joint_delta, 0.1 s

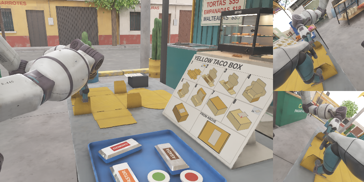R joints 59 49 -48 115 88 -63 -45, 556 -85 66, 0 17 -99, 0 99 17, 29, tips 23 25 137, 24 94 139, 9 54 92. L joints 45 34 -24 114 80 -84 -49, 562 90 66, -1 -17 -98, 1 98 -17, 29, tips 23 -25 136, 24 -94 139, 9 -55 93. Torso joints 459. Base. Camera 465 -1042 374, 33 90 -28, 94 -35 0

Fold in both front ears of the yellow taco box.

R459490518481557560430503t500495503i501496496m500500500 L466476523481540540450502t500504503i501504496m500500500 B500500500
